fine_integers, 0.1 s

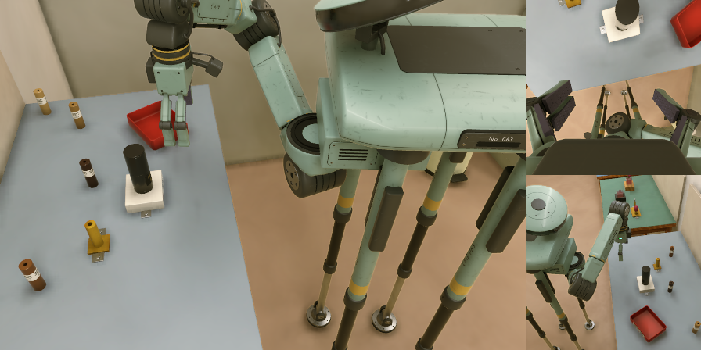R 496 35 240, 0 0 -100, 0 -100 0, 120. Base. Camera 318 708 767, 2 -71 -70, -100 -3 0
49620,3510,23950,-31411,-7,-2,11997,0,0,0

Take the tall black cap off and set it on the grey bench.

50529,3241,23750,-31406,541,-2,8997,0,0,-5
